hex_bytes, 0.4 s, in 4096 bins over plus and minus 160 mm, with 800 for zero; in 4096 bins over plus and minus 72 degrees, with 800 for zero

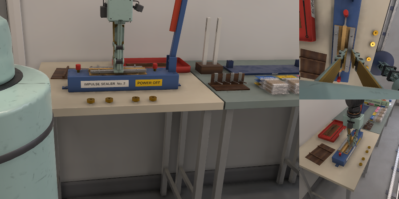R -100 316 1154, 0 100 -1, 20 -1 -98, 17. Base. Camera 408, 2 36 93, 100 -4 0

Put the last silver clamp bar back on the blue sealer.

8007FD843800800800F2B800800800
